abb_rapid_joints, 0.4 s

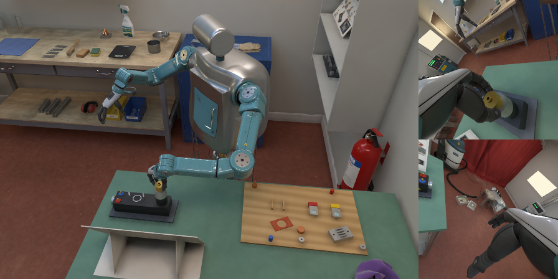R joints 29 47 -16 118 40 -90 31, 472 -315 249, 0 0 -100, 100 0 0, 96, tips 15 -12 123, 21 106 124, 4 106 125. L joints 60 44 -62 89 92 -67 -45, 475 174 179, -1 2 -100, -18 98 2, 40, tips 15 -19 124, 24 -74 125, 6 -74 125. Torso joints 447. Base. Camera 866 1157 1283, -43 -64 -64, -83 56 -1
T_ROB_R: MoveAbsJ [29.3,47.1,-15.6,118.4,40.4,-89.9,30.6], vmax, fine, tool0;
T_ROB_R: g_MoveTo 96.0;
T_ROB_R: Set_thumb [15.0,-12.0,123.1];
T_ROB_R: Set_index [21.2,105.6,124.3];
T_ROB_R: Set_middle [4.0,106.3,125.3];
T_ROB_L: MoveAbsJ [59.5,43.8,-62.1,89.3,91.6,-66.5,-44.8], vmax, fine, tool0;
T_ROB_L: g_MoveTo 40.4;
T_ROB_L: Set_thumb [15.0,-18.9,124.3];
T_ROB_L: Set_index [24.0,-74.1,125.1];
T_ROB_L: Set_middle [6.1,-74.4,125.1];
Set_torso [447.4];
Set_base [0.0,0.0,0.0];

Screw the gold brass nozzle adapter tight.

T_ROB_R: MoveAbsJ [29.3,47.1,-15.7,118.4,40.3,-89.9,30.6], vmax, fine, tool0;
T_ROB_L: MoveAbsJ [52.5,48.5,-60.9,110.3,51.3,-62.1,23.3], vmax, fine, tool0;
T_ROB_L: g_MoveTo 40.6;
T_ROB_L: Set_thumb [15.2,-19.3,124.3];
T_ROB_L: Set_index [24.0,-75.1,125.1];
T_ROB_L: Set_middle [6.1,-74.5,125.0];
